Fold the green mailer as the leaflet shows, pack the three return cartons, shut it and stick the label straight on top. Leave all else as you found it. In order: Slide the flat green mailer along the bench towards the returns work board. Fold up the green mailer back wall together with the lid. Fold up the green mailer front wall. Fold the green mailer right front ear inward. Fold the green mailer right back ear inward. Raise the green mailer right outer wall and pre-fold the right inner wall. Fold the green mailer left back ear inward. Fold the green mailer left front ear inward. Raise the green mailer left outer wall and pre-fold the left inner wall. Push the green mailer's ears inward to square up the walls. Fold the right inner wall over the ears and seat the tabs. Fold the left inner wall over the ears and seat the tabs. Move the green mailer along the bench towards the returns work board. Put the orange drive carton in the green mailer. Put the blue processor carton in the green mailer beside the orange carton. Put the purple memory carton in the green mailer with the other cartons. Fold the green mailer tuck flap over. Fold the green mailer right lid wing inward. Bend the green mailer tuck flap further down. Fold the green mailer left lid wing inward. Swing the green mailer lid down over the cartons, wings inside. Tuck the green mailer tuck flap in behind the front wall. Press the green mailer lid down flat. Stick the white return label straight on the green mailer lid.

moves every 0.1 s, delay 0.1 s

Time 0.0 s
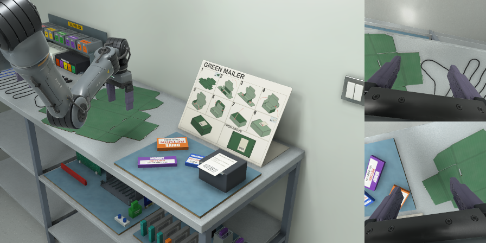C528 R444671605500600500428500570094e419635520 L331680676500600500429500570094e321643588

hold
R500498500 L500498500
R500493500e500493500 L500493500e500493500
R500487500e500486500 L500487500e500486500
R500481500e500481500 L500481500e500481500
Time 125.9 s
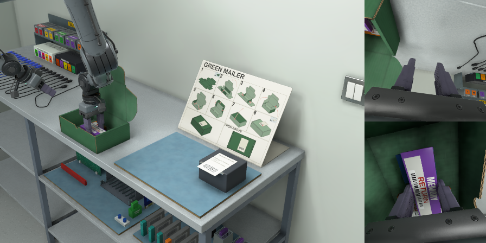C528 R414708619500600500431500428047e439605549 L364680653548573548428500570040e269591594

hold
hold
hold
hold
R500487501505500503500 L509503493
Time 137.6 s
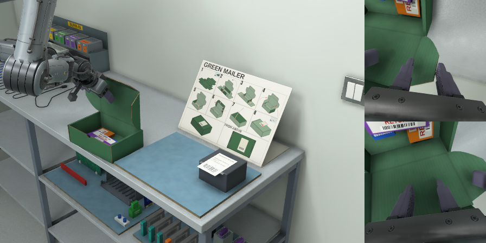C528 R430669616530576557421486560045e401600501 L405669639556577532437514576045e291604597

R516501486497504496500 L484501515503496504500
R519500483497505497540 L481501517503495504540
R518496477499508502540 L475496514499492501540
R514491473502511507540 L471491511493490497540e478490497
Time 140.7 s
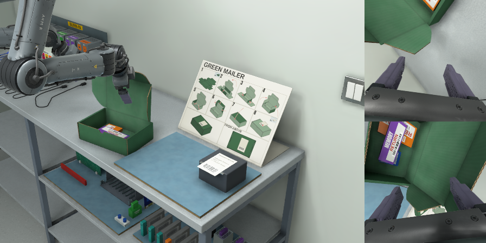C528 R450656607510581558497442581094e397599501 L400664653551582527414547521064e293604597

R500478494507506517500e503505510 L495522464520507510500
R504475499507506520500e518510514 L500525464518507511500
R507475503506506521500e531512514 L506525466517507511500
R509477508505505520500e542512510 L510525466516506510500
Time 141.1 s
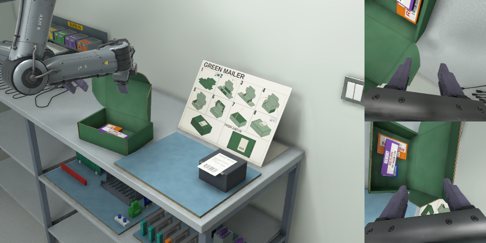C528 R451646606495574567522436574056e403602506 L399675637544579544413525542042e293604596

R511480516505504519500e554509505 L513526466515505510500
R513484521504503516500e556505504 L513524469513505510500
R513489522502502511500e548502506 L511519476510504509500
R509494518501501507500e532500506 L506513484507502506500
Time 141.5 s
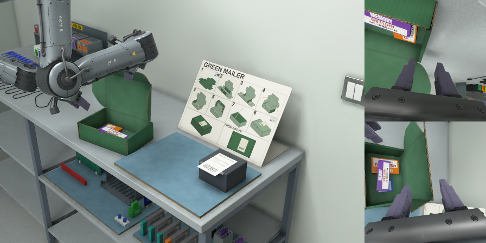C528 R456639614482568571540439568056e424605507 L404685624537574556415504552040e308607589

R504498509e515499503 L502506493503501503500
R501500502 L500501498
hold
hold
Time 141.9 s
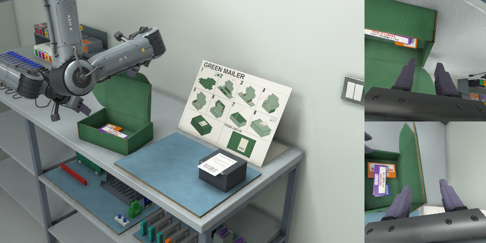C528 R457638616480567572541439568056e428605508 L405686622536573558415500553040e311607587

R502507503500501500500 L502511504
R503515507499502500500 L504522509
R503518509498501499500 L505526511
R503518509498501499500 L505527510
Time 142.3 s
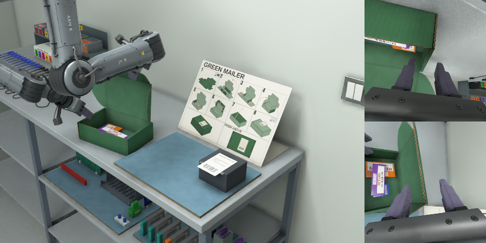C528 R459644619482568571542440568056e428605510 L406694625536573558415500553040e316607589

R503517507 L504524509
R503514506499501499500 L503520507
R502508503 L502512504
hold
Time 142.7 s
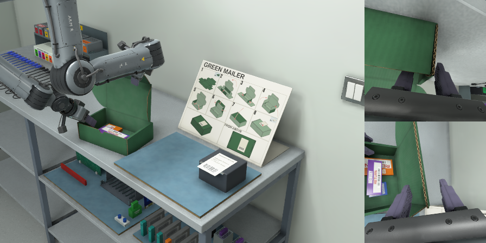C528 R460649621483569570543441569056e427606513 L408703628536573558415500553040e322608590

hold
R500500500500500500460 L499500500500501500460
R500500500500500500460
R499500500500500500460
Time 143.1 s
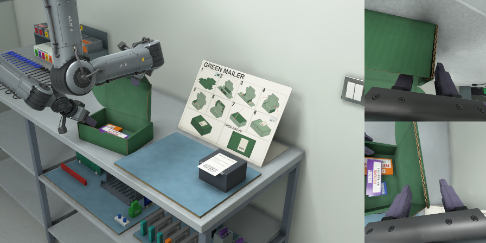C528 R460650621483569570543441569056e427606513 L407703628536573558415500553039e322608591

hold
R500500500
R500500500500500500460
R500500500500500500470
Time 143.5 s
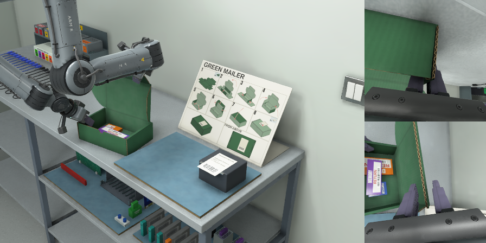C528 R460650621483569570543441569016e427606513 L407703628537573558415500553013e322608591

hold
hold
hold
hold
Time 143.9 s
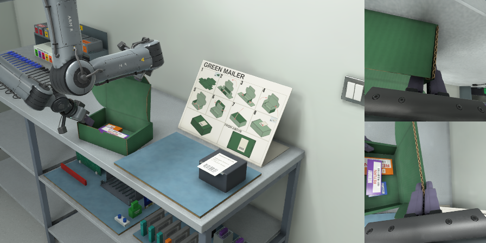C528 R460650621483569570543441568006e427606513 L407703628537573558415500553013e322608591

hold
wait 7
R501500501503500498500
R501501502507500496500
R501502502511500494500
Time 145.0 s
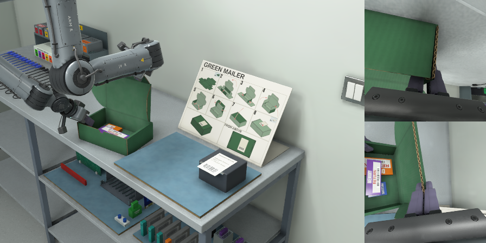C528 R460650622485567572542438567006e425606511 L408703628536573558415500553013e322608591

R501502502514500492500
R502502503515500491500
R503503503516500491500
R503503504516500491500 L500500500
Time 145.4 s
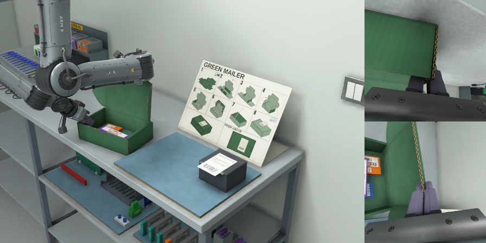C528 R460651623492553584533421552006e416605508 L408703628536573558415500553013e322608591

R503503504516500491500
R502504503516500490500
R501504501516500490500
R501504501515500490500
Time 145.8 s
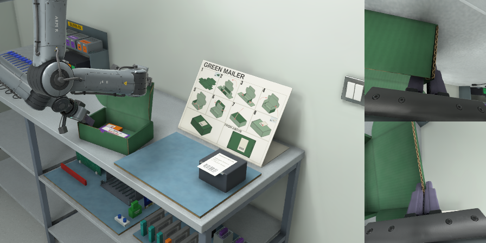C528 R461653624498532595520407532006e414605508 L408703628536573558415500553013e322608591

R501504501515500490500
R501505500516501490500
R500505499516501490500
R500504500515500490500 L499500500500500500500
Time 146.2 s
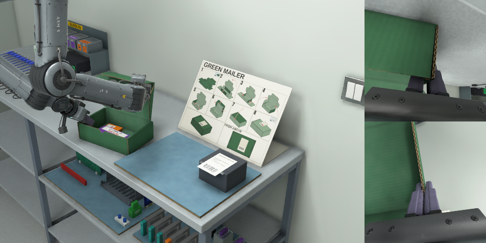C528 R461655624501509600506401509006e417606511 L408703628536573558415500553013e322608591

R500503500514500491500
R501503500511501493500
R501502500508501495500
hold
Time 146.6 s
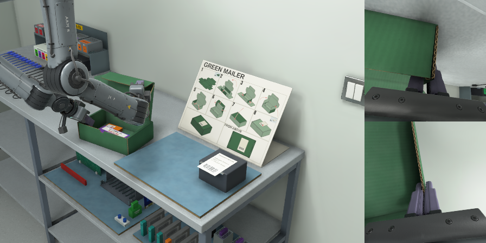C528 R461657623501490600495401490006e425607515 L408703628536573558415500553013e322608591

hold
R500497501496500501500
R500496500491500504500
R499495499488500506500
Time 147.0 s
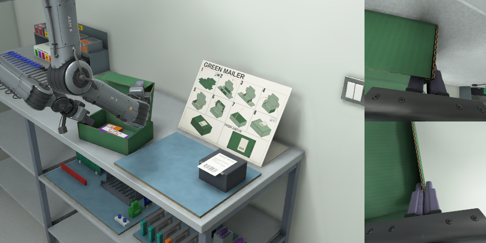C528 R461657624501493600496400493006e422606513 L408703628537573558415500553013e322608591

R499494498486500507500
R499493497485500508500
R499494496485500509500
R499494497485500509500
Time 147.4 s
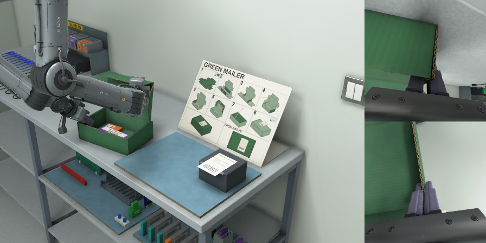C528 R460655622501515599510402515006e413605508 L407703628537573558415500553013e322608590

R499495497485499509500
R498495496485499508500 L500500500
R497496496486500508500 L500500500499500501532
R498497497489500506500 L500500500
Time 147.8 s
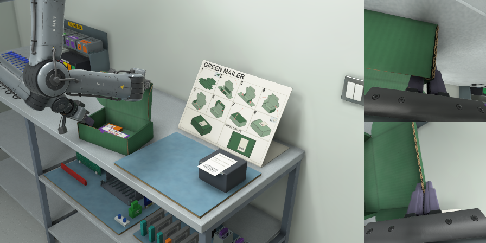C528 R460652621497538592524410538006e412604506 L408703628536573558415500553013e322608590

R499498498492500504500
R499499498496501502500
L500498500
R499500500500500500500 L499488498
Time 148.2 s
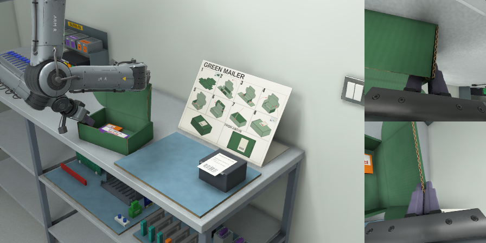C528 R459652620495547588529416546006e412604505 L408703628536573558415500553031e322608591

L498477497500501500500
L496469499
R500500500 L496466505500502500500
L498470515499504501500e476500514
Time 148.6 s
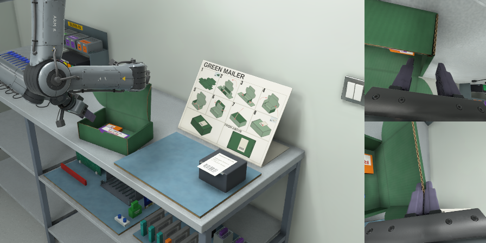C528 R459652620495547588529416546006e413604505 L406692628537574557416500554045e312607590

L498475524498506501500
L499477528498507501500
L499478526498507501500
L499477526498507500500
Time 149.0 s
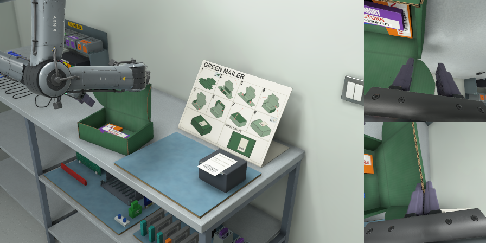C528 R459652620495547588529416546006e413604505 L406680638540576551421500562045e303607600

L498478527498506500500
L498481524498506501500
L500484518499505500500
L500491510
